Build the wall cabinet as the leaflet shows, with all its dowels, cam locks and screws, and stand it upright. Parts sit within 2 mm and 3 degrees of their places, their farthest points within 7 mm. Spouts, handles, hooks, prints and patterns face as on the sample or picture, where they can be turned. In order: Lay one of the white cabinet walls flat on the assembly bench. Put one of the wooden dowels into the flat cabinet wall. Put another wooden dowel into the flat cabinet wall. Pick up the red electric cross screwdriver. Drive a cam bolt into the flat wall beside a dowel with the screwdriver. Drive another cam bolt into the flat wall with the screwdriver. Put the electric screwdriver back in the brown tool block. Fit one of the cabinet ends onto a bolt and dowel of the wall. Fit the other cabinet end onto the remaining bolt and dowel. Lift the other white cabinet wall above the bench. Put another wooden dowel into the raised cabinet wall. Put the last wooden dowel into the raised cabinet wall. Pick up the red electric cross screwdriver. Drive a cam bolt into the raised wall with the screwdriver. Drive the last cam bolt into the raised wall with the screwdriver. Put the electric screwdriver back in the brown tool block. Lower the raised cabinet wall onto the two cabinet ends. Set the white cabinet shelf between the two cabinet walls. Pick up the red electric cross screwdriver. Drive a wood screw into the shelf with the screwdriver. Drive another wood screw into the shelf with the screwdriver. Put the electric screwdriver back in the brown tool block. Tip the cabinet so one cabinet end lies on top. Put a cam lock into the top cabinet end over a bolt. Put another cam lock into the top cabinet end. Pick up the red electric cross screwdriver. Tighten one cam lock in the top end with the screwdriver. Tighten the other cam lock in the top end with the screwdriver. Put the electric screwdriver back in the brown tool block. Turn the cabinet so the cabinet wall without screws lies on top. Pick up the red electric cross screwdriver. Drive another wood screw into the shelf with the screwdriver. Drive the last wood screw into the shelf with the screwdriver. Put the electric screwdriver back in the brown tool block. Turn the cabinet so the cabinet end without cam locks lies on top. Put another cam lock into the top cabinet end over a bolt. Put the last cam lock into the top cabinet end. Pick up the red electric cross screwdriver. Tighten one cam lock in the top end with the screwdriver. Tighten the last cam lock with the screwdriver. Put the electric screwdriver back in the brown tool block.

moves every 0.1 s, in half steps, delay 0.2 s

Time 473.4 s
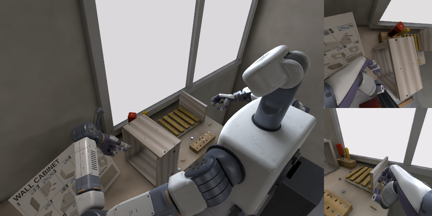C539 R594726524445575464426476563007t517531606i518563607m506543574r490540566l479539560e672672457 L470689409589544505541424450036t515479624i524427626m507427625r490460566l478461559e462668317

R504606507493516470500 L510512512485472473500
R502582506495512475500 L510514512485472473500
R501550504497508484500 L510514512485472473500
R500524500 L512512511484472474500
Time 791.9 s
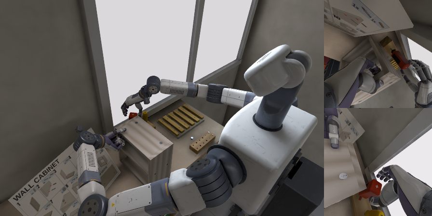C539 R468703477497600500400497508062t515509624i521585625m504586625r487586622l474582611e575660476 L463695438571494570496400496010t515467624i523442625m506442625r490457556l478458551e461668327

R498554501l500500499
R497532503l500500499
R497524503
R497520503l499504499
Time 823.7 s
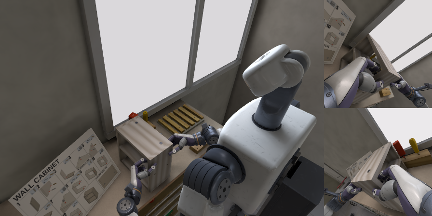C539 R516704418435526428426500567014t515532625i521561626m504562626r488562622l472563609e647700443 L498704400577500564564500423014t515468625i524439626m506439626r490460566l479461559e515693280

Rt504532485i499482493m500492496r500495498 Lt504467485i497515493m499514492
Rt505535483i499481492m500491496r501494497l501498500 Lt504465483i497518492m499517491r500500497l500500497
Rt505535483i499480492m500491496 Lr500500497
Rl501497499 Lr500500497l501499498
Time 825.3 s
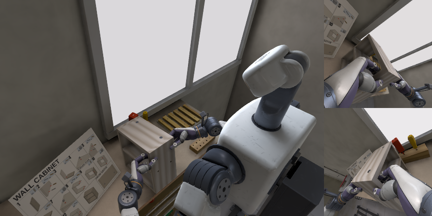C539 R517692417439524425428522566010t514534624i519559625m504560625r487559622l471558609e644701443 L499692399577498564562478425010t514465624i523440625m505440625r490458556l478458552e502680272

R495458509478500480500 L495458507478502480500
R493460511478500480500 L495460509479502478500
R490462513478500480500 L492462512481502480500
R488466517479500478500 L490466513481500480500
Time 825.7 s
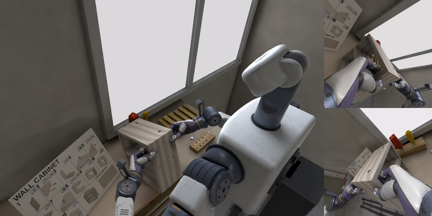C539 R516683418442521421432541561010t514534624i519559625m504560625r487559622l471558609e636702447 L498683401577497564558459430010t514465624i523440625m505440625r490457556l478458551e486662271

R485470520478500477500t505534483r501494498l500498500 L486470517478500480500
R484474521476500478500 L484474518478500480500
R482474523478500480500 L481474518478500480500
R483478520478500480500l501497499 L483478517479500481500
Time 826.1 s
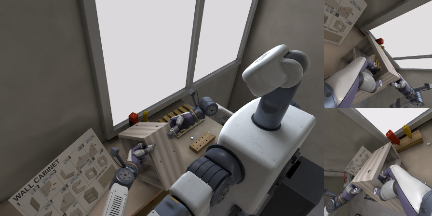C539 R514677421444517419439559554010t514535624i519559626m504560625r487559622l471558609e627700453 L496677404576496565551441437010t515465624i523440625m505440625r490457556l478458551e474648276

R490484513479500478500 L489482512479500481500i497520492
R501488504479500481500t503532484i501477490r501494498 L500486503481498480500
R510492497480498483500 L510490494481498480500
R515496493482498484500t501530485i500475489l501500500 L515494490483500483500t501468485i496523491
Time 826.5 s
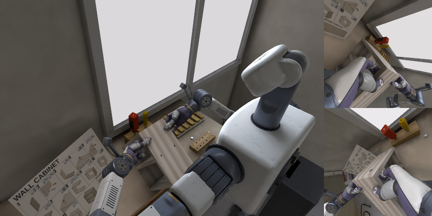C539 R510674425447513416449574544009t516537623i519562626m504560625r487558621l472555609e618698458 L493674407575495566541426447010t517464624i524438626m505441625r490457556l478458551e470645280

R510496494487498487500 L512496493487500487500
R506498498492500494500t502532484i494479491l502498500
Rt502534483i490482492
hold
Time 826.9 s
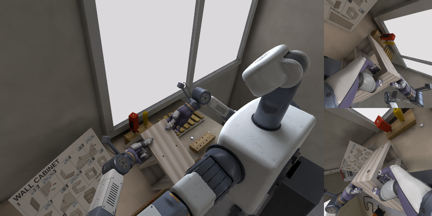C539 R512673424448509415457583535010t515534624i530558625m504559625r487559622l473558609e616697459 L495673406574495567534417456010t513464624i522439626m505439625r490457556l478458551e469643280

Lt506469485i499521491m500520490
Rt506533484i499479491r501493497
hold
hold
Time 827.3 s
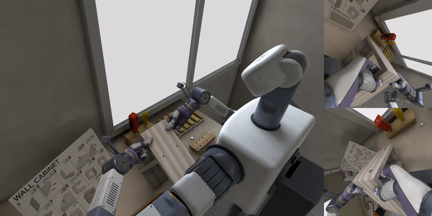C539 R512673424448508415457584534010t512535623i520561626m503560625r487559622l472557610e616697459 L495674406574495567533416457010t515464624i523439626m506439625r490457556l478458551e469643280

R498500504 L497498503
R495502507t507533484 L494500505
R495504509497498500500 L492500506
R496504508 L492500506500498500500
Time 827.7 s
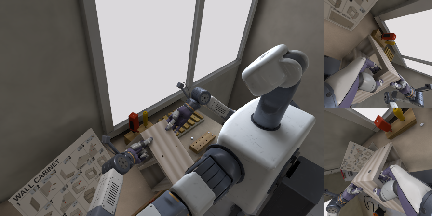C539 R512674424448508415457583534010t512535624i521560626m504560625r487559622l472558610e616697459 L494674406574495567533416457010t516464624i525439626m507439625r490457556l478458551e469644281

R498508507t507533484l500497499 L497504505
R496512508 L495508507
R481516524491500492500 L478512524493500495500
R462518542484500484500 L459514542486500486500
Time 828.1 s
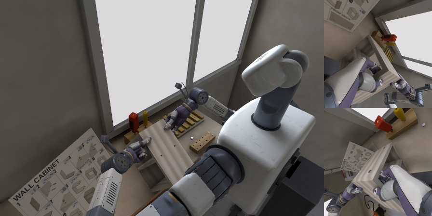C539 R510675426449507414456584533010t513535624i521560626m504560625r487559622l472557610e615697459 L493675408574495567533416458010t516464624i525439626m507439625r490457556l478458551e469646282

R450526555479498478500 L445522553481500480500
R443532560478498477500 L442526559479500478500
R446536558478500477500t508534484m501492497r501494498l500498499 L442530556479500481500
R450538552478500477500 L447534552479500481500e482538578
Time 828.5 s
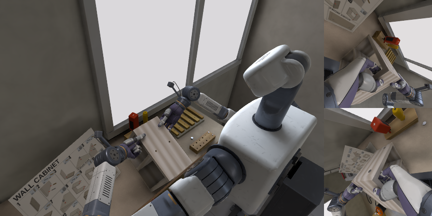C539 R502678434450503414464590524010t513535624i521560626m504560625r487559621l472557609e610695461 L485678416573494568525409466010t516465624i525440626m508440625r490457556l478458551e467655290

R454542548479500478500 L450536547479500481500e483530577
R456542547479500478500 L452538545479500481500e487526576
R459540545481500480500 L455536543482500481500
R465538539485500482500 L461534538484498484500
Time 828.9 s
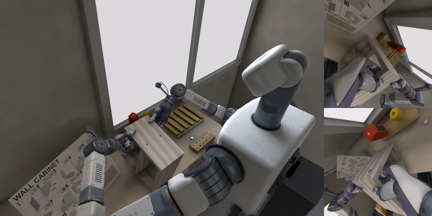C539 R492686445449497414477597511010t514535624i521560626m504560625r488558622l472556609e599692462 L474685427573495568512403479010t517464624i525439626m508440625r490457556l478458551e463664305

R476530528488498486500 L472526526488498489500
R484522518491500489500 L481518518492498494500
R489518512492500491500 L486512512495500494500
R491516511494500492500 L488512510495500494500
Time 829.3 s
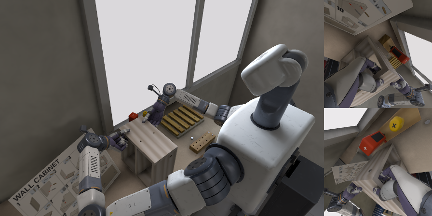C539 R485693452449494414487599501010t515535624i521560626m504560625r488558622l472556609e590688463 L467692434572495569502401490010t517464624i525439626m508440625r490457556l478458551e462668318

R494510508 L491508508
hold
R503502500499500498500
hold
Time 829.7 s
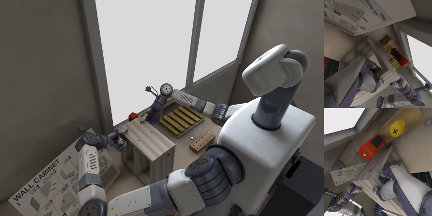C539 R483695454449493414490599497010t514535624i521560626m504560625r488558622l472556609e586686463 L465695437572494569499400493010t517465624i525439626m508440625r490457556l478458551e462669323

hold
R502498499500500500500
Rl499497499
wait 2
R502498499500500500500
Rt507533484l500499500
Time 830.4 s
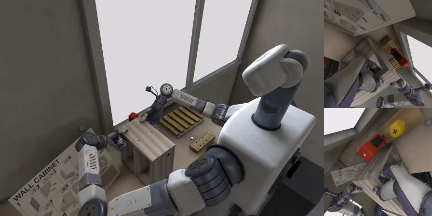C539 R483695454449492414490599497010t515535624i521560626m504560625r488558622l471556609e586686463 L465695436572494569499400493010t517465624i525439626m508440625r490457556l478458551e462669323

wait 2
R502500499t505524491i499485495m500495498r500496498 L500500500t501477490i497515494m498513494
R502502499497498497500t501507498i500496499m500498500r500499500l500499500 Lt500493498i499504499m499504499
Rt500499500i500501500m500501500r500501500l500501500 Lt500501500i500499500m500499500
R500500500499500498500t500497500i500504500m500504500r500504500l500503500 Lt500503500i500496500m501496500
Rt500495500i500505500m500506500r500506500l500505500 Lt500505500i500495500m501495500
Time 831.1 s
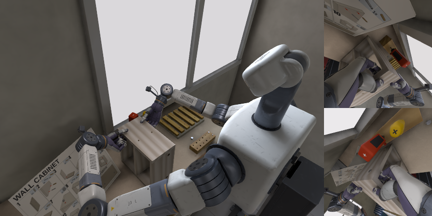C539 R483695454449492414490599497011t515534624i522560626m504560625r488558622l472556609e586686463 L465695437572494569499400493011t517466624i525439626m507440625r490457556l478458551e462669324

R504500505t501483499i500518499m500517500r500513500l499520500 L497500497t499518499i499483499m500482499r500501502l500501501
R516502526t501485500i499513500m500513500 L478502480t499515500i499486500m499486500r500502506l501502505
R528504549t500490500r500511500l500513500 L460504461i499492500m499491500r500502504
R532504554t500498500l501506500 L453504456m499499500r500502506l501502504
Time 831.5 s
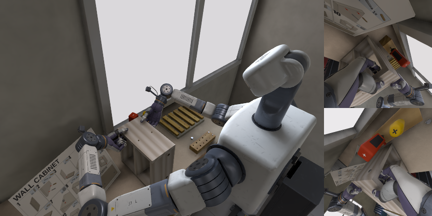C539 R483695454449492414490599497026t515526624i522568626m504568626r488566622l471564610e586686463 L465695436572494569499400493026t516473624i525431626m508432625r490457556l478459551e462669324

R527504545r500504500 L462504464r500501505l501501504
R516502526 L479502478r500501505l500500504
R506500510 L492500491t500499500r500500502
Rl501500500 Lr500500501
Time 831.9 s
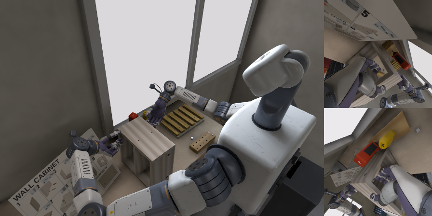C539 R488696463449492415491599497044t515517624i521577626m504576625r488576622l472578610e589684466 L457695429572494569499400493045t515483624i524423626m506423625r490460563l479461557e462668320

hold
hold
R497490503514492501500t500491501i500508500m500509500r500509500l500509500 L505504496510500512500t500497500i500503500m500501500
R491480505528484505500 L511508491519502523500t500489499i499507499m500505499r500500499l501500499
R490474506535478507500t500493500 L514512486526504531500t500496500i500503500m500502500r500500501l501500500
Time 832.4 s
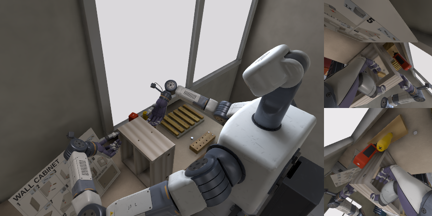C539 R489696465449492414491599497044t515517624i521577626m504576625r488577622l473579610e589684467 L456695428572494569499400493044t515483624i524423626m506423625r490460566l478461559e462667319

R490476503535478507500 L514510486526504531500t501487498i500507499m500507499r500500498l501500498
R488476505535478507500 L513510487527502532500t500503500i500499500m500501500r500500501l500500501
R487480506535480507500 L514512488526502531500i500499500
R486484509534480506500 L514510488526502531500t499507501m500499501r500500501
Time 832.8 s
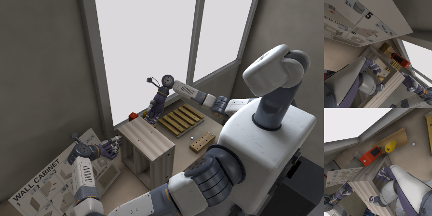C539 R488692466460508409486598515061t515509625i521585626m504585625r487586622l473588610e585678470 L458697426574497567516404478032t516475624i524429625m506427625r490460566l479461559e464669312

R484486508534478506500 L514510486526502531500
R481488508535478507500 L514510486527502532500
R481492508535478507500 L514512486527502532500e519506466
R479494509535480507500 L513512487526502531500
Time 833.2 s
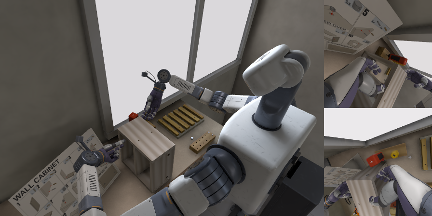C539 R486690467472528408478591535061t515509624i521585626m504585625r487586622l473588610e581671473 L461699423575501566535415461036t515478624i523428625m506428625r490460566l479461560e467671305

R479494509535480507500 L514510488526502531500
R479496509535480507500 L515510487526502531500
R479496509535480507500 L515510487527502532500
R479496509534478506500 L515510487526502531500
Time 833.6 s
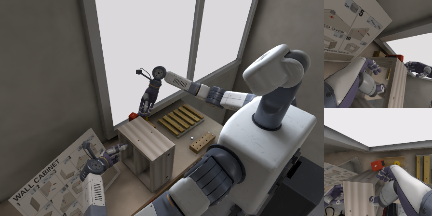C539 R482689469483549414467579551061t515509624i521585626m504585625r487586622l473588610e576665473 L464702421575506565551433447036t515479624i523428625m506428625r490460566l479461560e471673299

R479494509534478506500 L515510487526502531500
R479496509535478507500 L513510487526502531500
R480496507535480507500 L513510487527504532500
R480496507535480507500 L515512487527504532500
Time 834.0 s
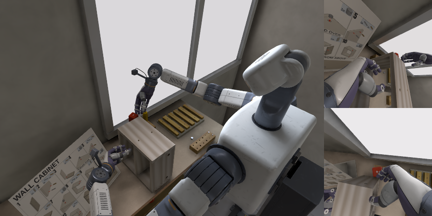C539 R478689472493567426455564562061t515509624i521585626m504585625r487586622l473588610e572661474 L467704418575511566563456436036t515479624i523428625m506428625r490460566l479461560e478678295

R481496508535480507500 L515512487527502532500
R482498507535480507500 L515512487526502531500
R482500507532480507500 L514510488524502529500
R482500507533478509500 L509506492517502520500
